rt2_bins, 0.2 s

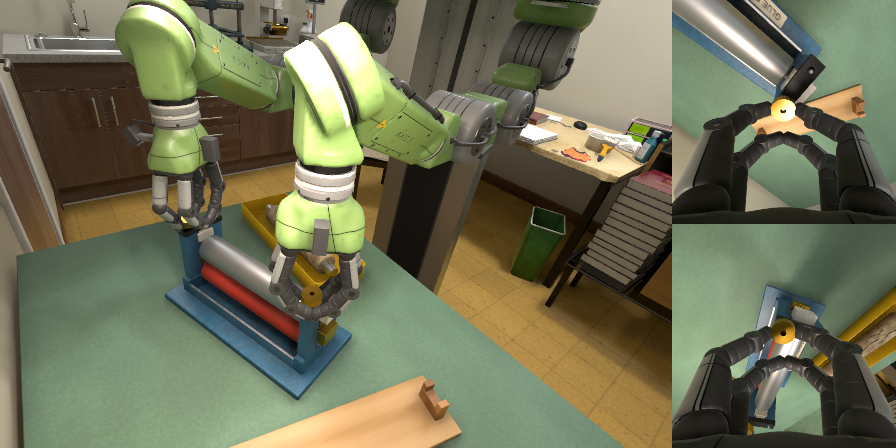R 680 -106 1019, -3 6 -100, -94 -35 0, 21, tips 18 -19 146, 18 18 146, -18 5 141, -18 -5 142. L 698 138 1018, 5 4 -100, -59 81 0, 21, tips 18 17 146, 18 -20 146, -18 -5 141, -18 5 141. Base. Camera 955 312 1336, -72 -43 -54, -57 81 11

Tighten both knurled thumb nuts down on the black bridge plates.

0 134 128 128 128 128 45 244 128 126 129 128 129 129 128 129 129 128 126 128 129 123 128 129 129 44 244 128 129 128 128 126 129 128 127 128 128 130 129 128 128 128
